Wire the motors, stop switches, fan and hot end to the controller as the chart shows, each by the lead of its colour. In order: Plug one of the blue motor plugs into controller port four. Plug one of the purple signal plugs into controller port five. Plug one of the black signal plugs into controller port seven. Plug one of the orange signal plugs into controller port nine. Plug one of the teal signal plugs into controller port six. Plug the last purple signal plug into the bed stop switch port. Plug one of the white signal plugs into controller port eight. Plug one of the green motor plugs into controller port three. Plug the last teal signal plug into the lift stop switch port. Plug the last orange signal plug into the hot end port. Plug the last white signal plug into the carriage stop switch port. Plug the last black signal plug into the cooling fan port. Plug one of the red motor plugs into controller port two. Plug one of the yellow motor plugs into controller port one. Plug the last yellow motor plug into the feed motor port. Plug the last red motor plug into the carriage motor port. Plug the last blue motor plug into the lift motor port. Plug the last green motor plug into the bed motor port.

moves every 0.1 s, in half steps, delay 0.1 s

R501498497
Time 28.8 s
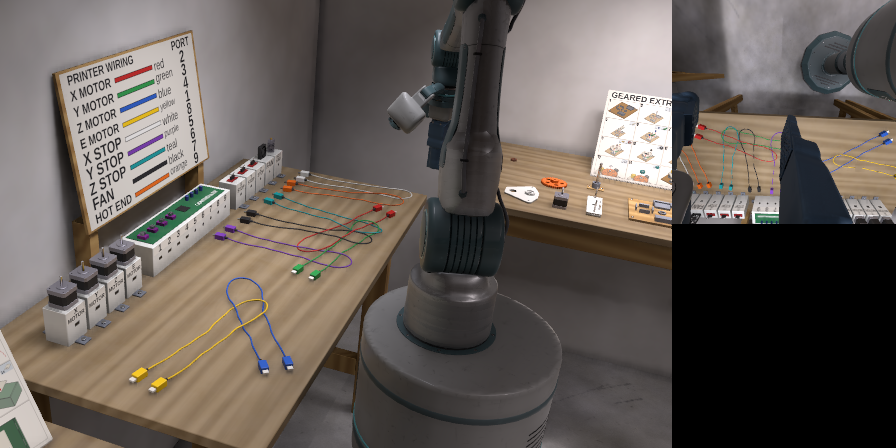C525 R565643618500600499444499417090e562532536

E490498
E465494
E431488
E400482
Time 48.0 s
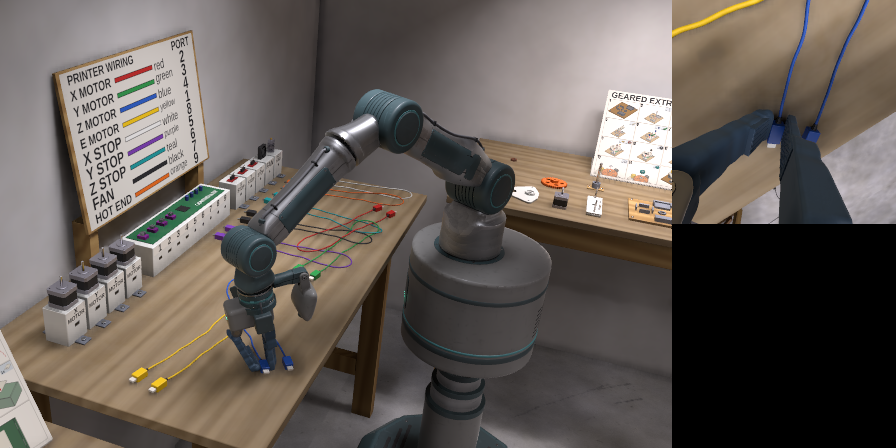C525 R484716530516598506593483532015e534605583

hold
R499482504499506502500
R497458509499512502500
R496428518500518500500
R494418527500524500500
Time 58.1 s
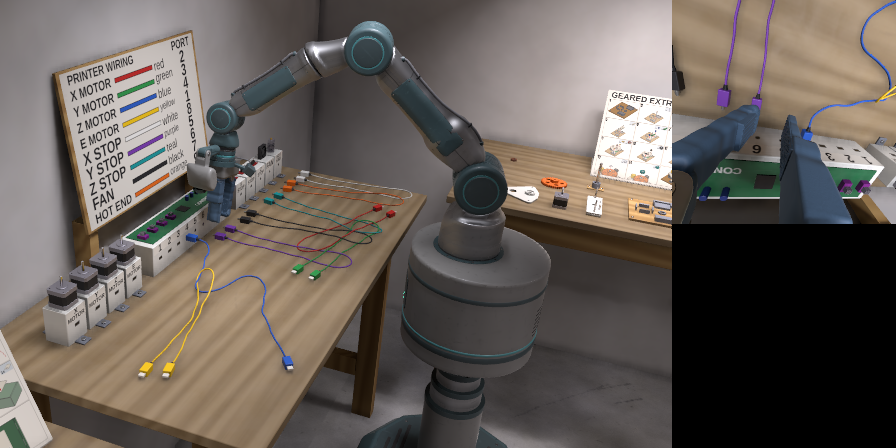C525 R441700651493599484463483409031e526586650

R519508531
hold
R502498499
hold
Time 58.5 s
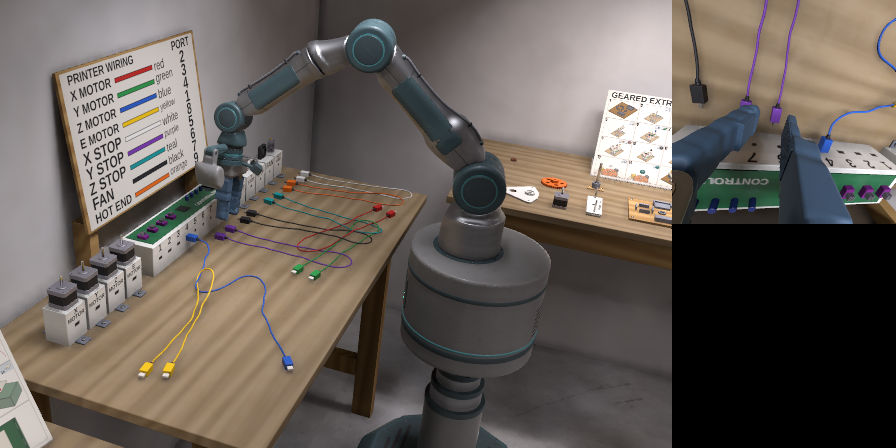C525 R444701657493598484461483410031e528585654

R502500499500500500495
R500518496500496500500
R501538491500492500492
R500544489500492500500
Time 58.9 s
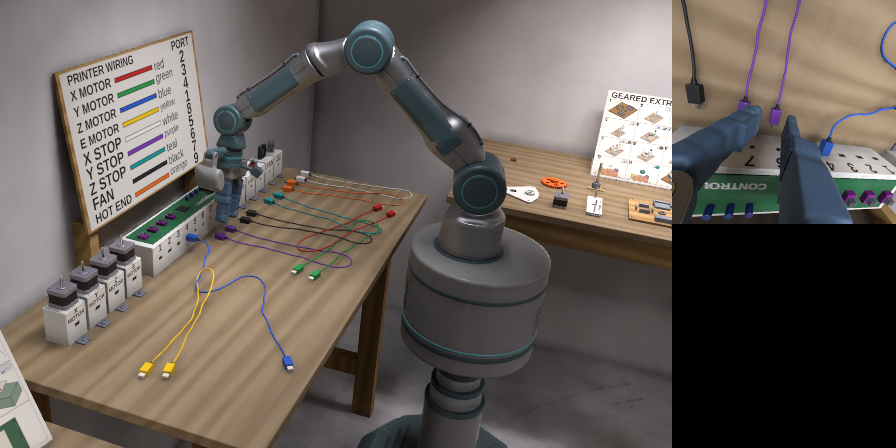C525 R444704656494599484463483409023e527586654

R499540492501492502500
R500534496
R504528499
R503522501
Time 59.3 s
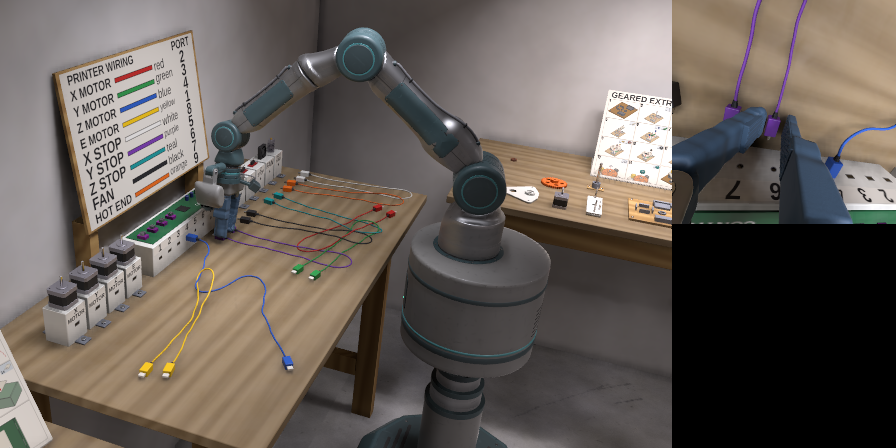C525 R444713655494599484467483407023e523590654

R503516503500500500489
R504508505
R505502507
R504500505500500500484
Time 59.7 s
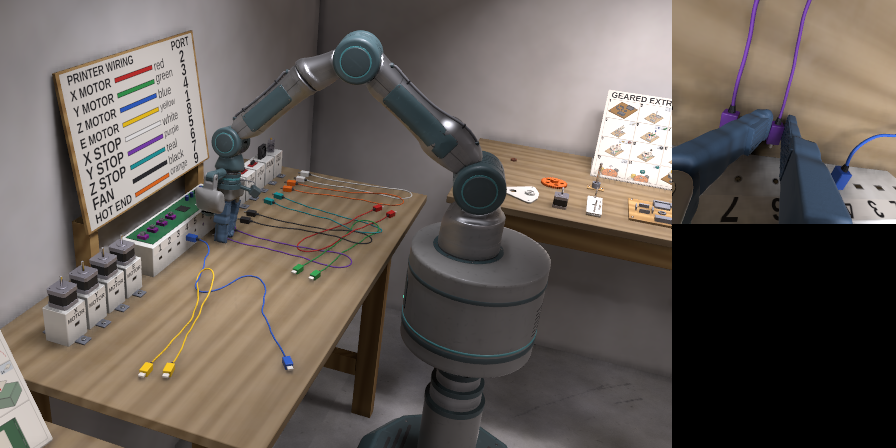C525 R444716655494599484467483407015e521592654

hold
hold
hold
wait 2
R504480501
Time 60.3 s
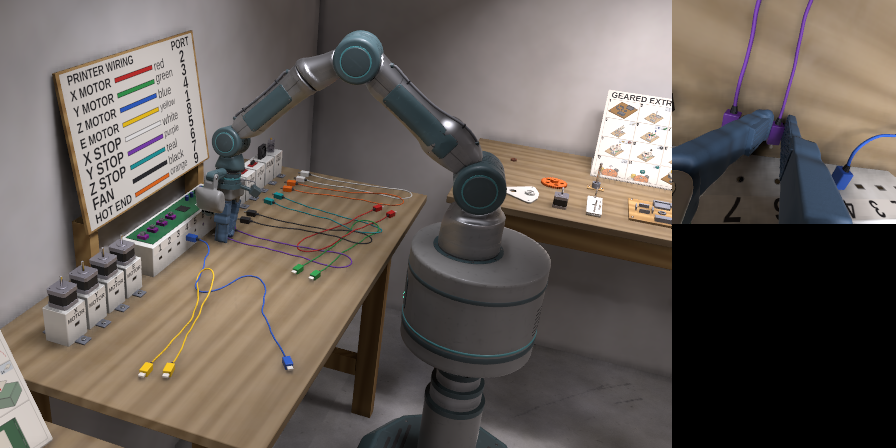C525 R444716656494599484467483407015e521592655

R508460497
R509438490
R509430484
R500436464496500501500
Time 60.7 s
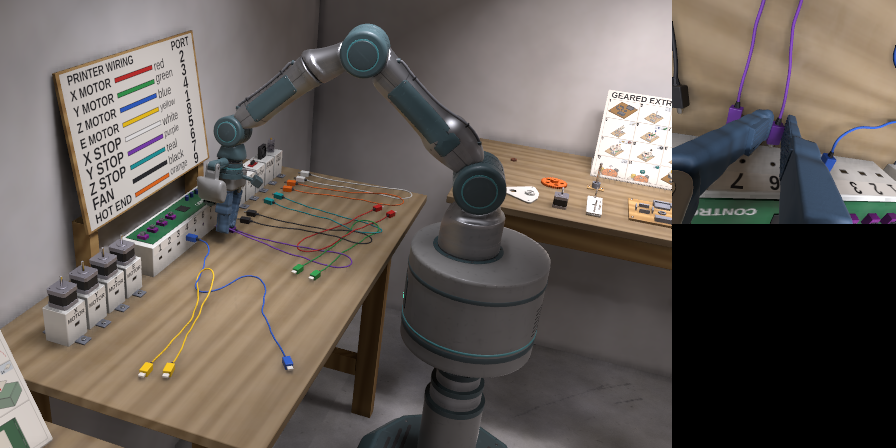C525 R445707654494599484467483407015e525588654

R490456446494500502500
R477494453494500500500
R470528470
R473540488496500501500
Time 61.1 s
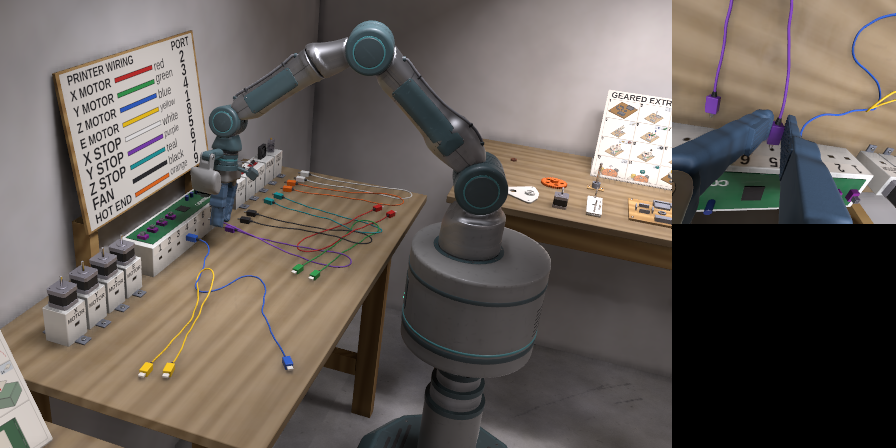C525 R442702645494598481467480408015e527585650

R480532497
R490516501
hold
hold
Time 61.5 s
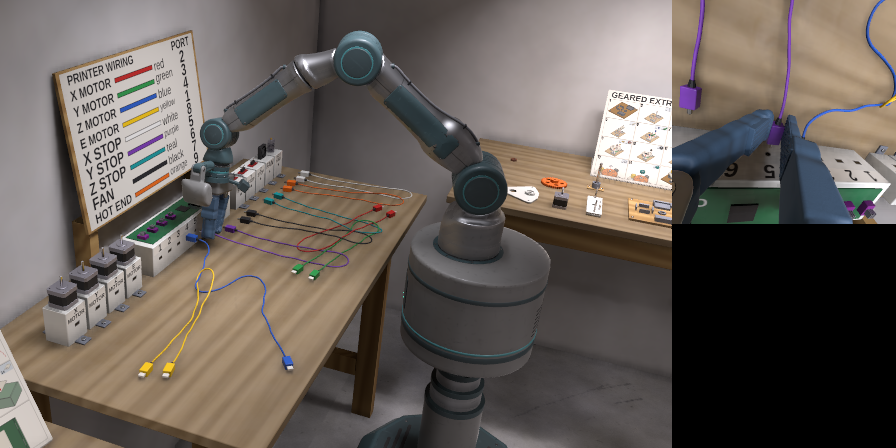C525 R437708644493598480467479408015e521591650

hold
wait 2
R497498503
R491500505
R489500506
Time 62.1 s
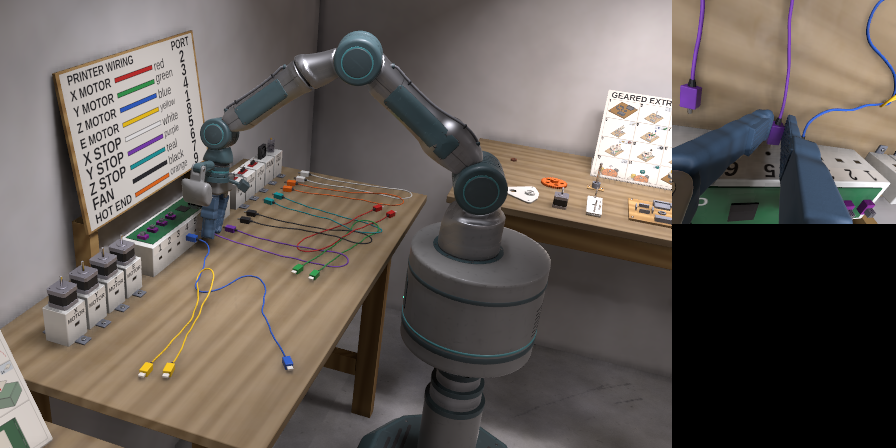C525 R437708644493598480467479408015e521591650

R487500507
R486498507
R484496508
R480498509
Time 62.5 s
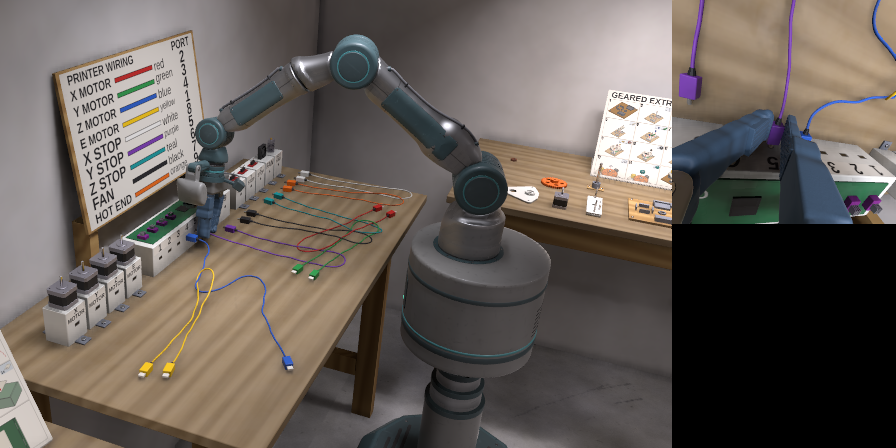C525 R434709645493598480467479408015e519594650

R476498511
hold
hold
R492498503
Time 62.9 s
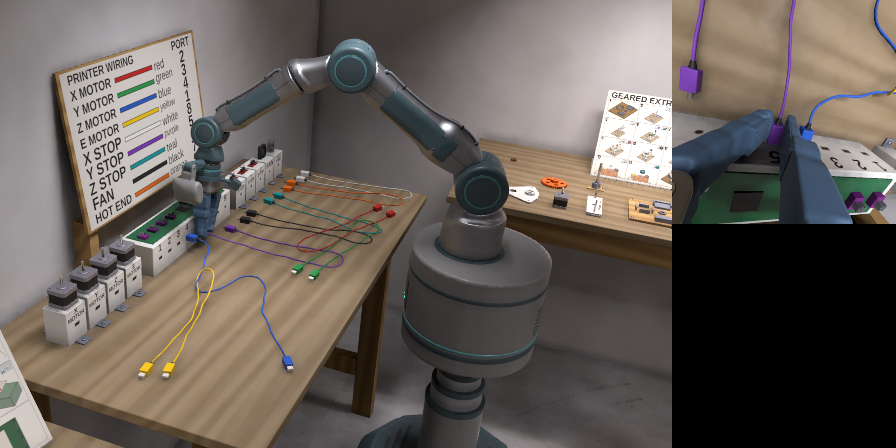C525 R432709646495598480467479408015e517596651

R500498500501500502510
R502498499501500502504
R503498501
hold
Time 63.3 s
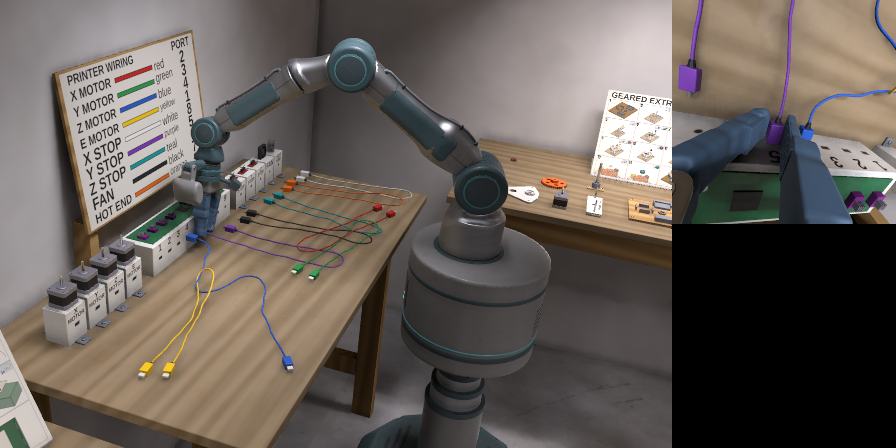C525 R432709646494598480467479408025e517596651

R507492502
R508480504
R510466505500500500503
R520456502
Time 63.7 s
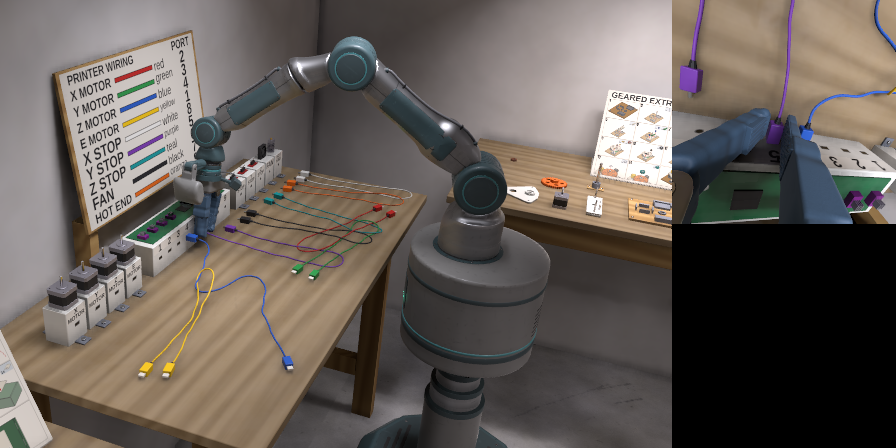C525 R433707646493598480467479408019e519594651

R531454504500498500507
R544466533500496500500
R552482569502494499503
R554492591502494499500
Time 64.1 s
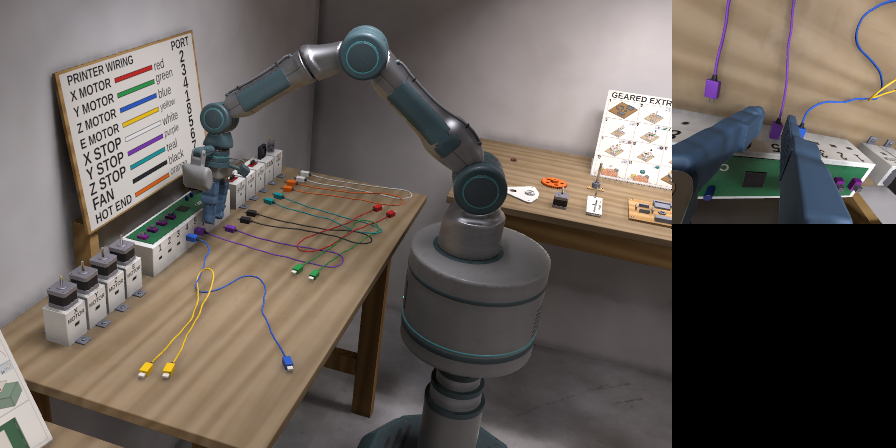C525 R438699649493598480468479407026e525587652

R554496596504492499503
R555500596504492499500
R553502595504492499500
R546508585504494499500
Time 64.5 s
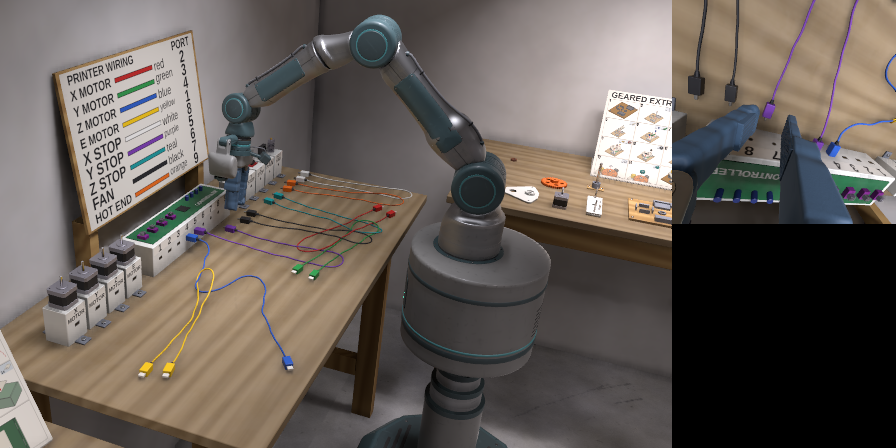C525 R450699669494598482474481405032e531583660

R539514568503496497500
R522510538
R509502510502498500500
hold
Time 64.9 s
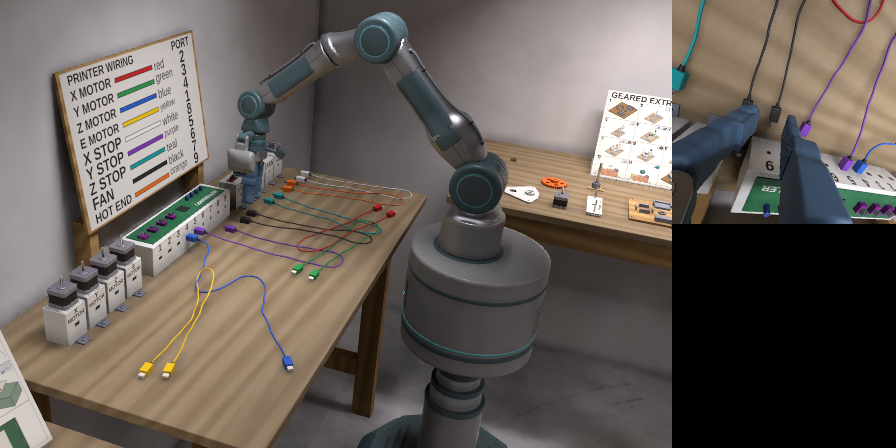C525 R457701684496598483477482404032e534583667

hold
hold
hold
R499518494500500500494
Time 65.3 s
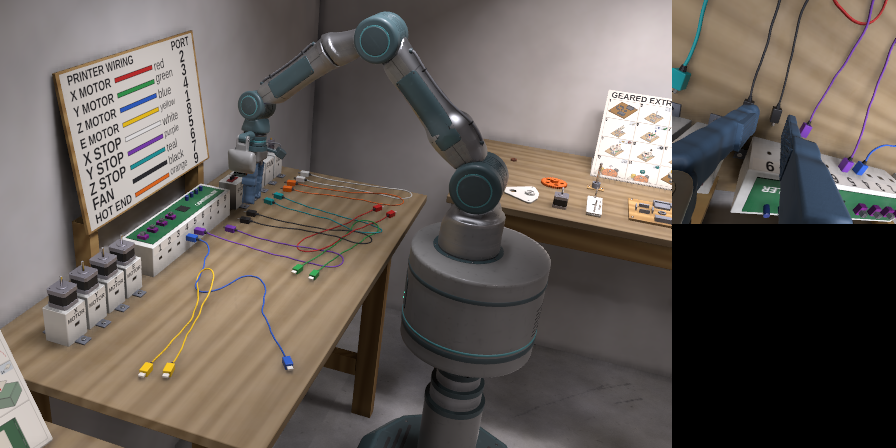C525 R458701683496599483477483404032e534582667

R498540490500500500492
R499548488
R500540492
R503532495
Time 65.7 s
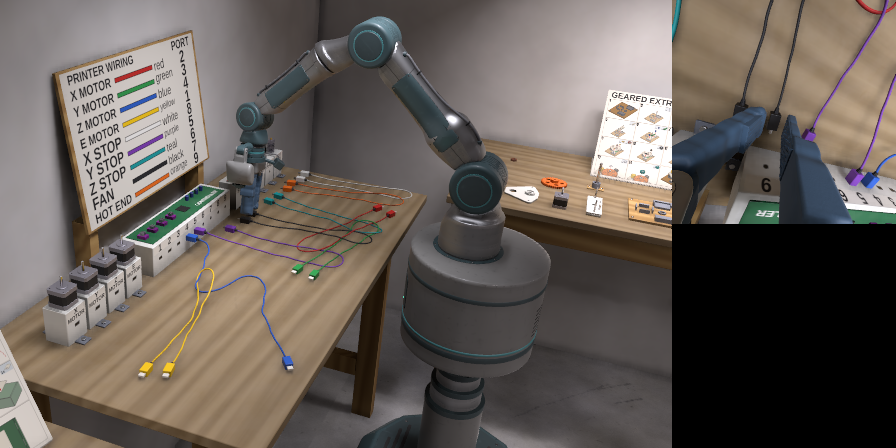C525 R457709682496599483477483404024e530585667

R501526498
R502522500
R502518501500498500489
R503510503
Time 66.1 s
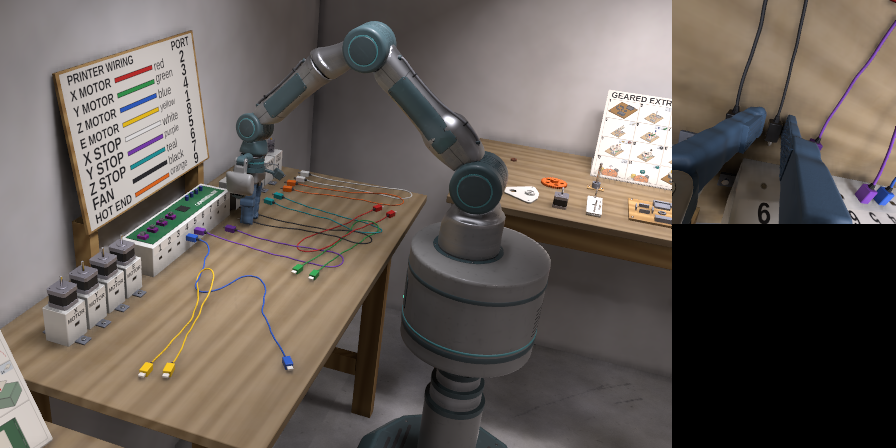C525 R457716681496599483477483404024e528588668

R503502505
hold
hold
hold
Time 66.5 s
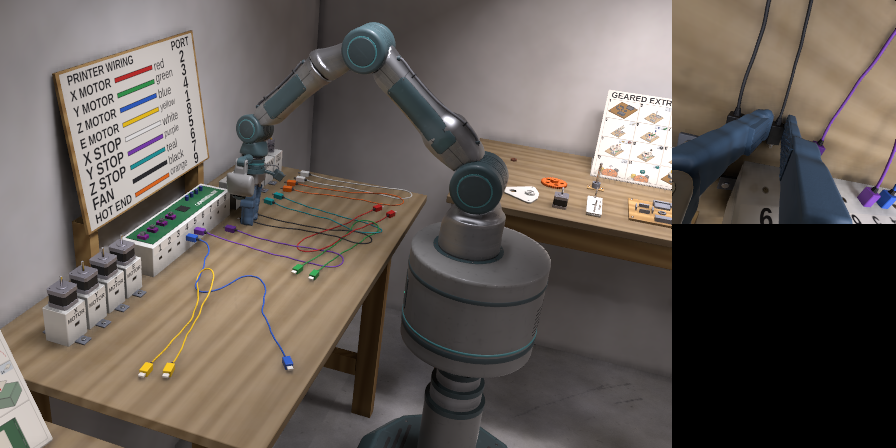C525 R457716682497598483478482404015e527589669

R502500502502500502492
R502500502502500502492
R502500502500500500492
R502500502500500500500
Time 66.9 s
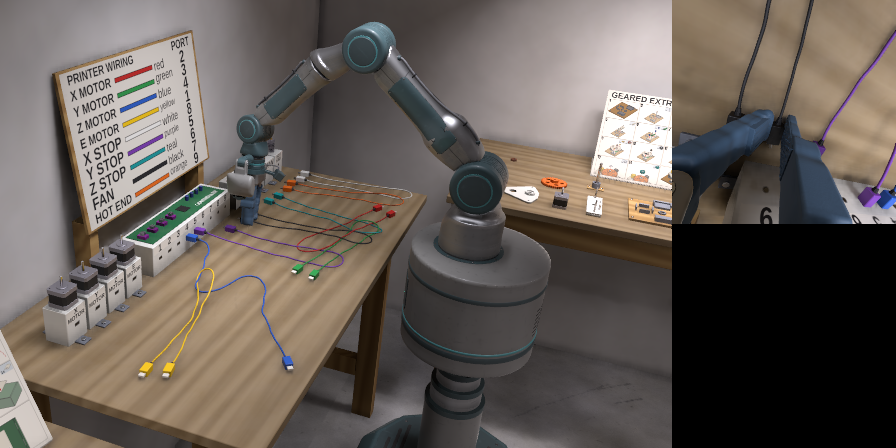C525 R457716682496599483478483404015e527589668

hold
hold
R503478497
R504452491
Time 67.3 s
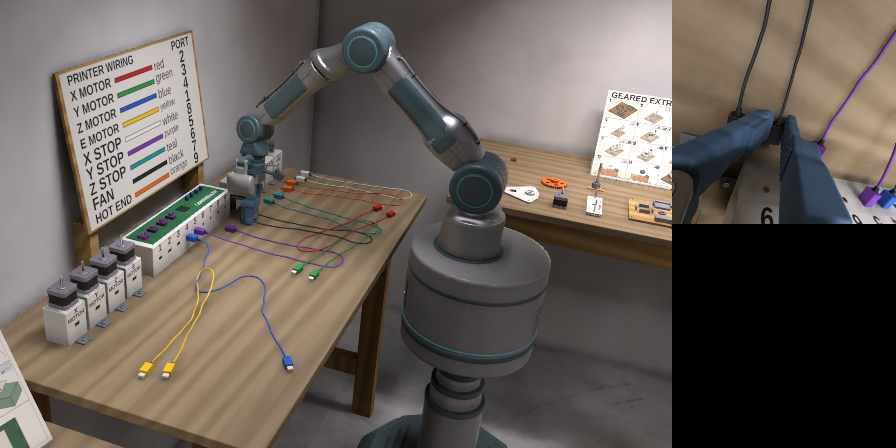C525 R457716682496599483478483404015e527589668

R504426481500502500500
R501420467498504500500
R482438441496510501500
R462468423494514501500
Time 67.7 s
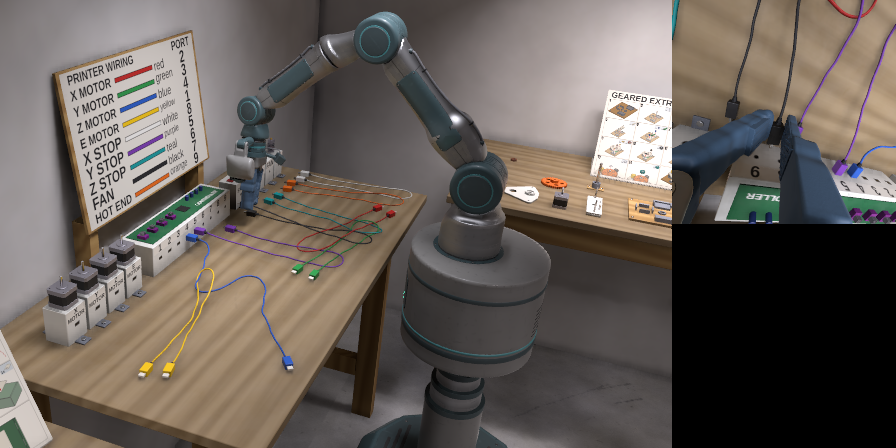C525 R457701677495598483475482405015e533582664

R451504428494514502500
R453530449496510501500
R462540475
R472536493
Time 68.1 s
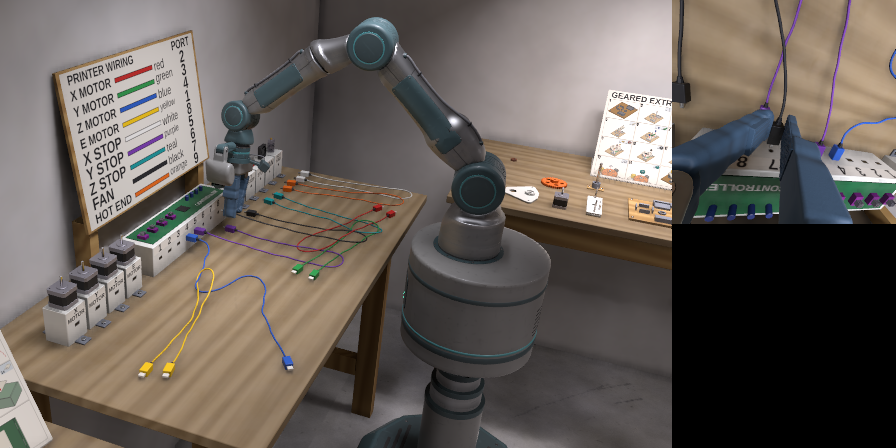C525 R447704663494598481467480408015e529585659

R487520500499500503500
R498506501
hold
hold
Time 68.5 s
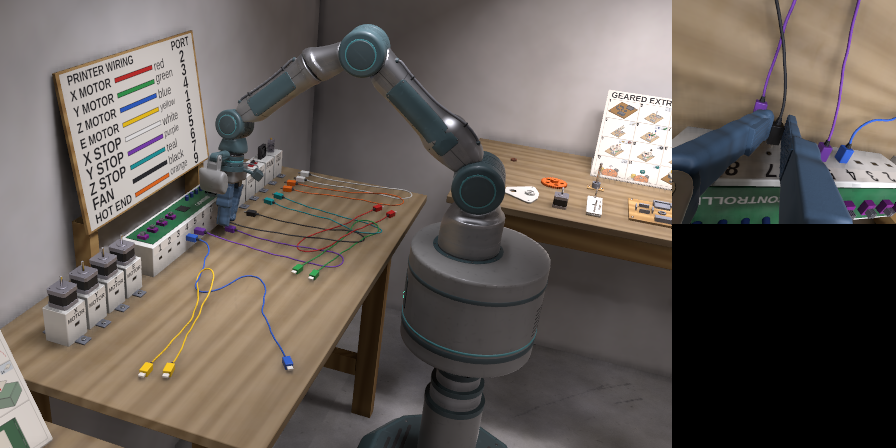C525 R444708663493598480467479408015e525589659

R496500501
R491500503
R489500504
R489500506
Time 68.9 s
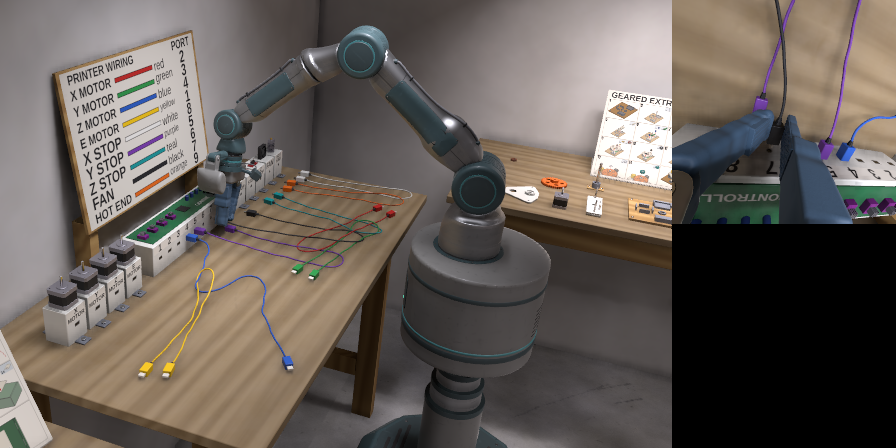C525 R442708663493598480467479408015e524590659

R486498507500500500500
R484498508
R480498509
R476500511
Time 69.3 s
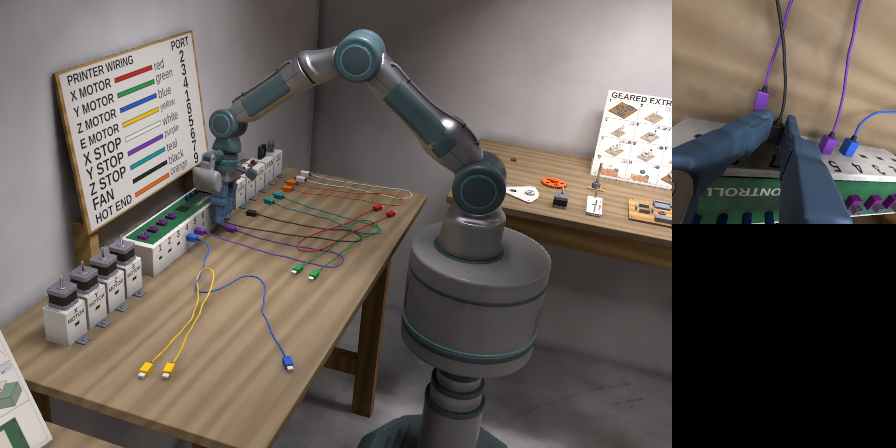C525 R440709664494598480467479408014e522592660

R476500511
hold
hold
R492498503
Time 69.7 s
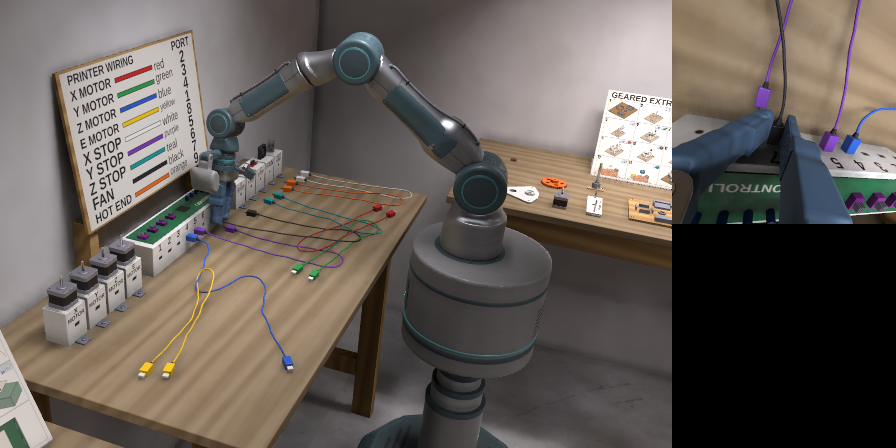C525 R439709665495598480467479408014e520594660

R500498500501500504510
R500498500501500504504
hold
R503498501
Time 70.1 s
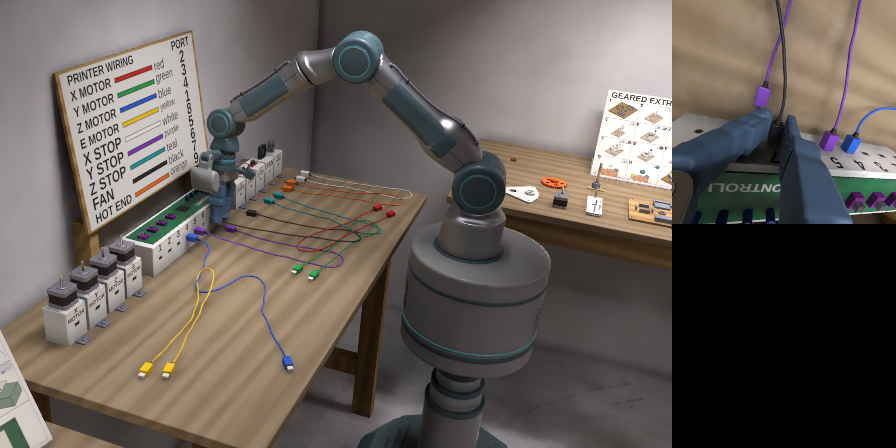C525 R439709665494598480467479408019e521593660

R505494502
R507482502
R510468503500500500503
R519456500
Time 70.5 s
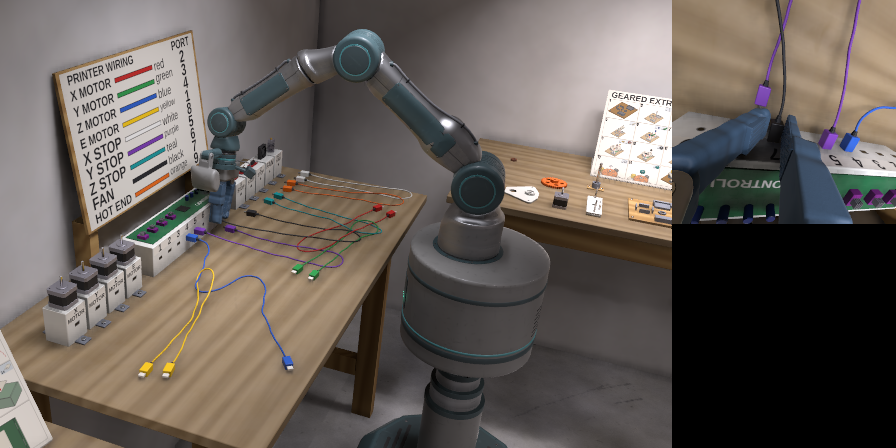C525 R439707665493598480467479408019e522592660

R529454503500500500505
R540464528500498500500
R547480560500494500500
R550492584501494497500
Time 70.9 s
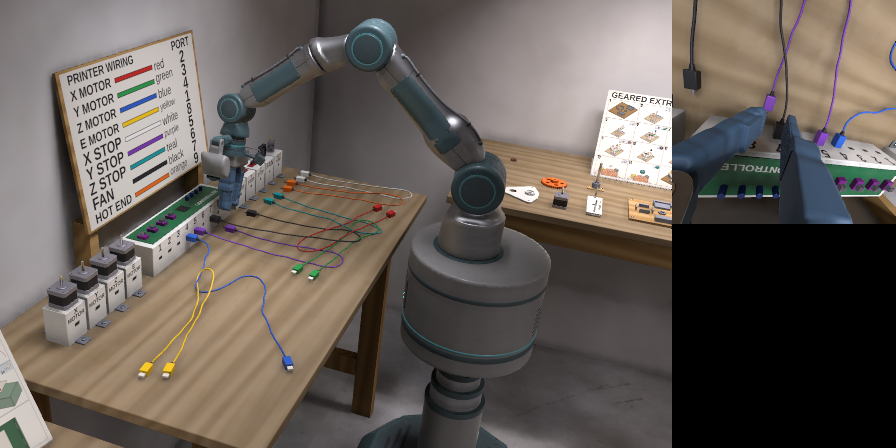C525 R446699669493598481468479407024e528586660

R550496593501492497503
R549496595502492499500
R549498594502494499500
R550498594502494499500
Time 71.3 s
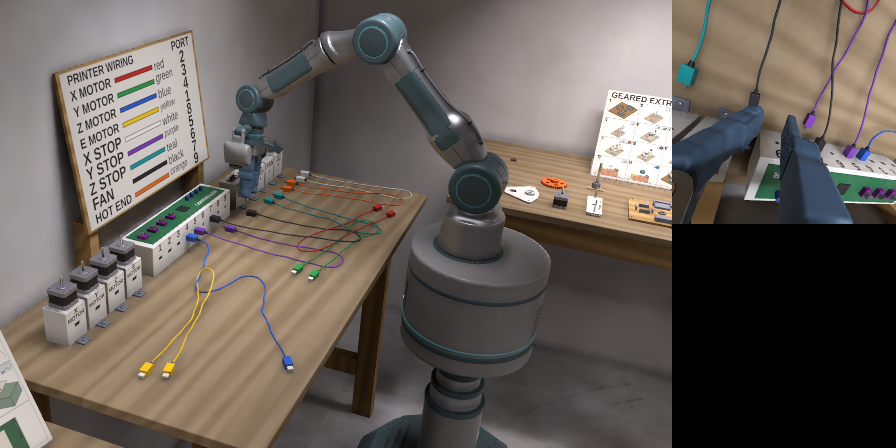C525 R456698689494598481473480406027e533583669

R549498594504492499503
R549498595504492499500
R549498593501492498500
R550498593502492498500
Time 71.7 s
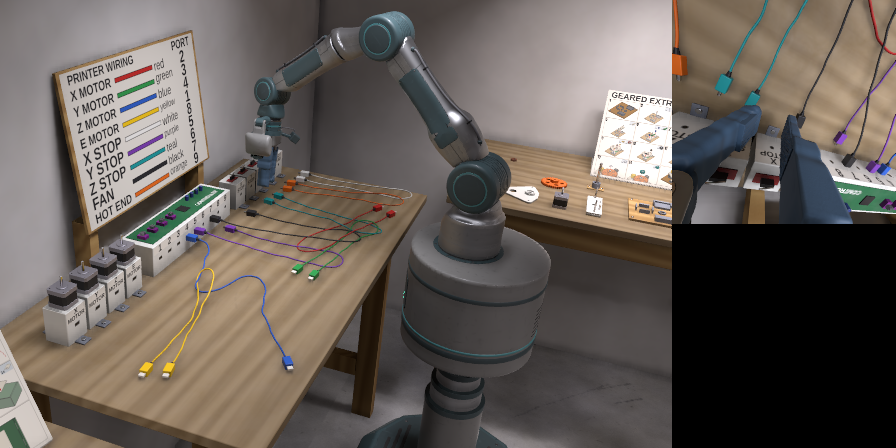C525 R466698710496598481479481404030e538584678

R548498594504494499500
R549500592504494499500
R547502589504494499503
R542508578502494500500
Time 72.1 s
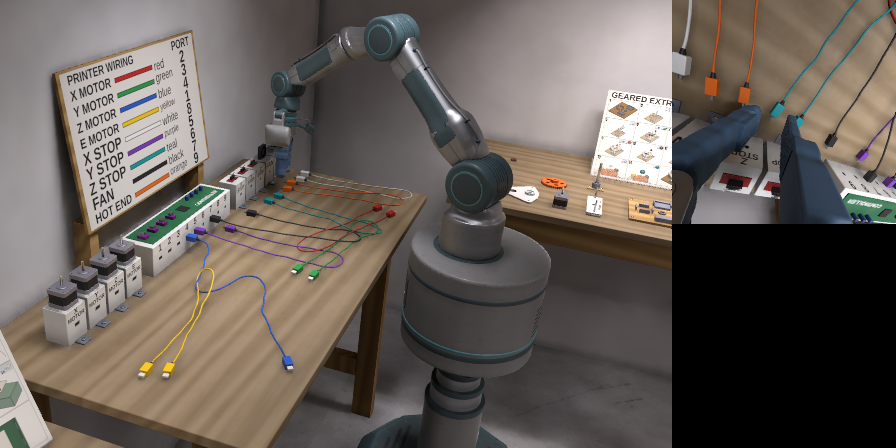C525 R476699731497598482484482403030e542586688

R534512561502494500500
R519508534
hold
hold
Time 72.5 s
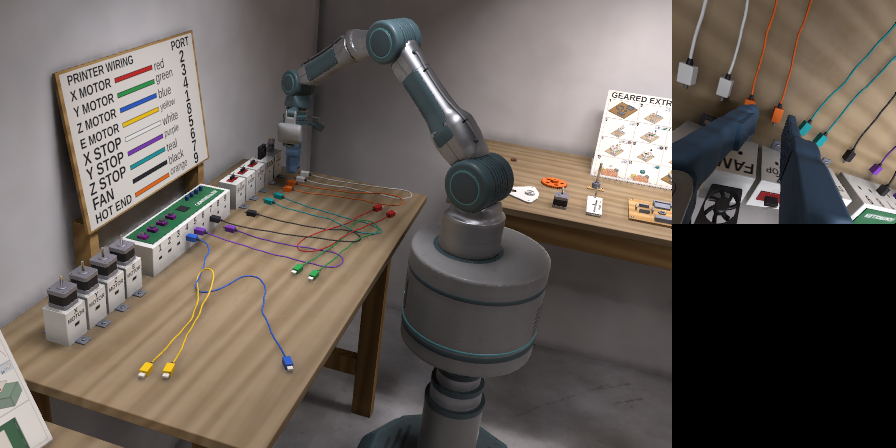C525 R482701742497598482487482402033e544590695

hold
R502498498
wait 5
R499496496
hold
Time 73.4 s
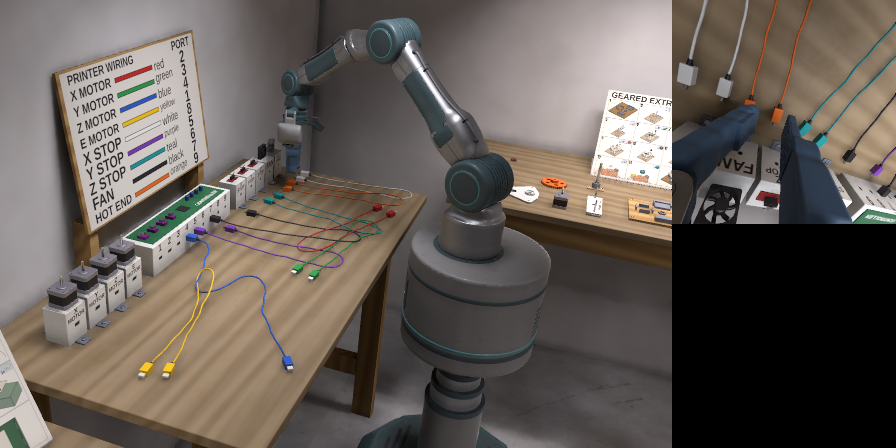C525 R482701742498599483487483402033e544590695

hold
hold
R501518490500500500494
R502540484500502500491
R500548484
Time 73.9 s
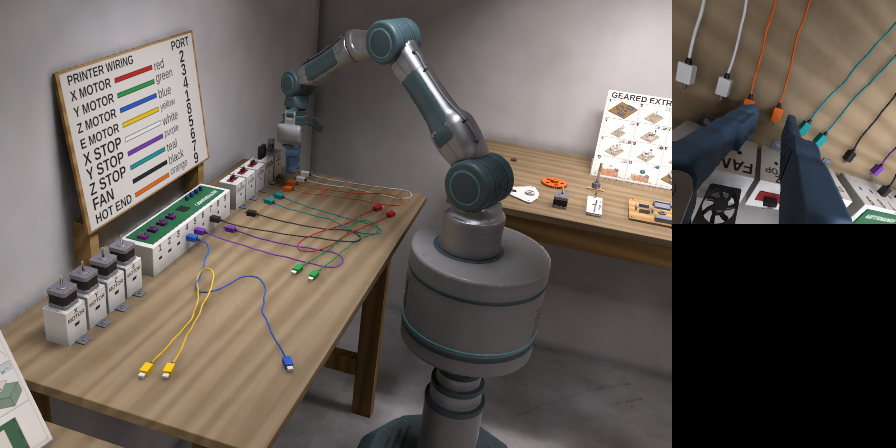C525 R482702741498599483487483402033e543590695

R501540490
R501532492
R501528496
R502522498
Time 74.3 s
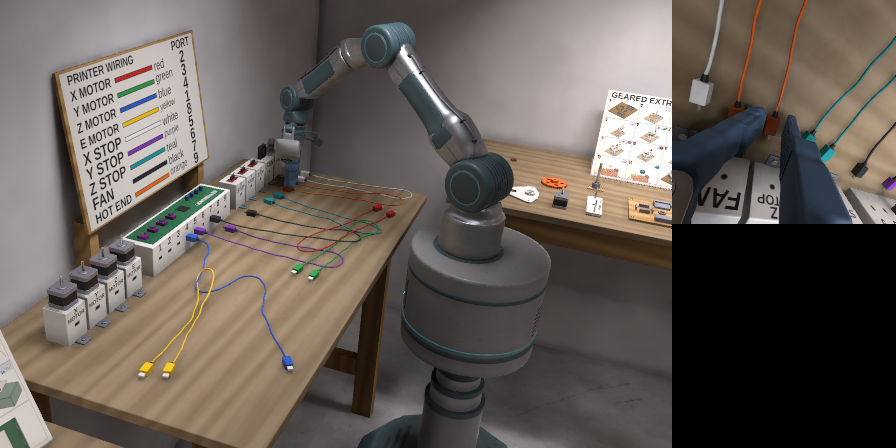C525 R482712739498598483486483403024e541593696

R502518500502500500489
R502508502
R501500504
hold
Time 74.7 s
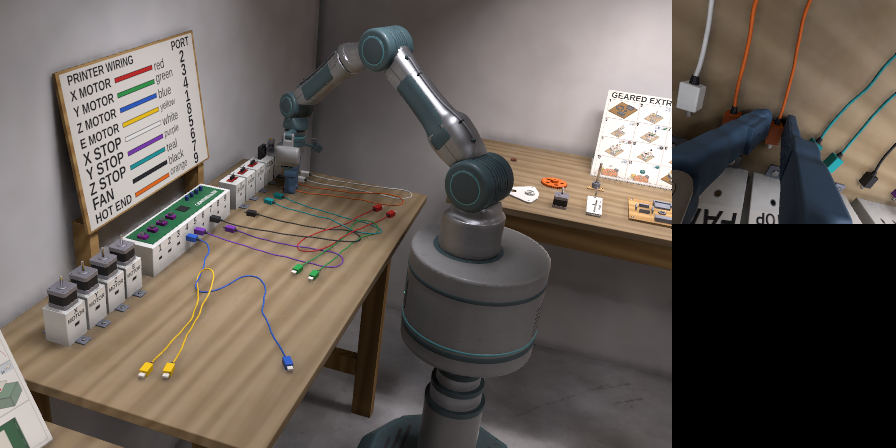C525 R482716739498599483486483402016e539595697

hold
R502500498500500500492
R502500498500500502492
R502500498500500502492
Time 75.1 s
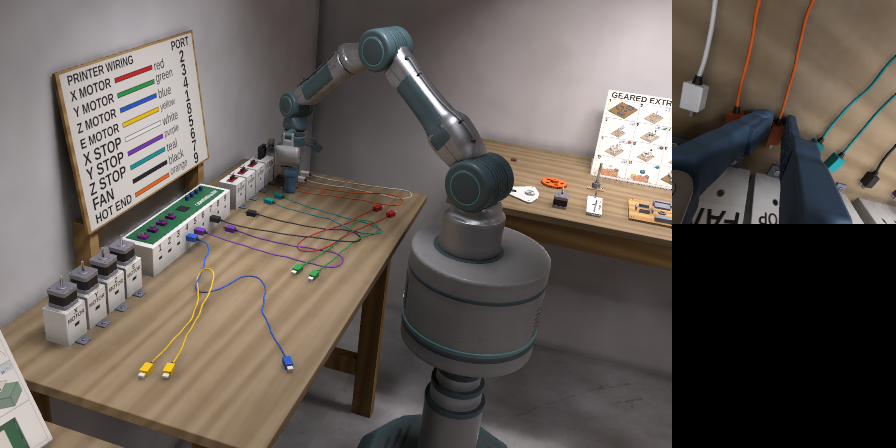C525 R482716740498599483486483402015e539595698

hold
hold
R503478493
R505454489500502500500
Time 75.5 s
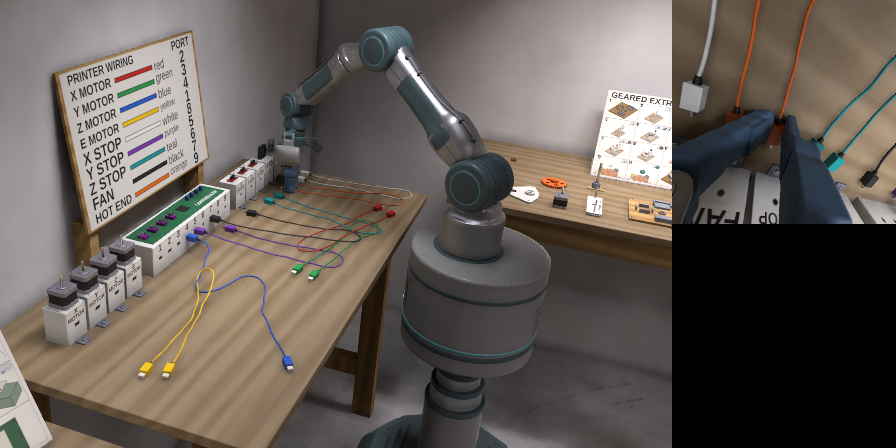C525 R482716740497599483486483402015e540595698

R505432481
R502424469500502500500
R488436445498504500500
R470456422498508500500
